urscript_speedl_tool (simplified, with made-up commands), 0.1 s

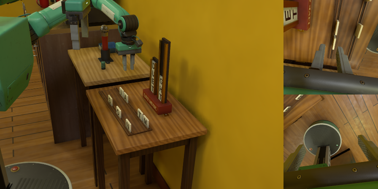R -178 278 878, 0 100 0, -4 0 -100, 110. L -52 547 1308, 0 100 0, -93 0 -38, 24. Base. Camera 725, 1 47 88, 100 -2 0

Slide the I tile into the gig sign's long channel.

right: speedl(in_tool([0.000, 0.000, 0.000, 0.00, 0.00, 0.00]), a=5)
right: rq_move(0)
left: speedl(in_tool([-0.088, 0.042, 0.204, 0.00, 0.00, -0.03]), a=5)
left: rq_move(200)
set_base([0.000, 0.000, 0.00])
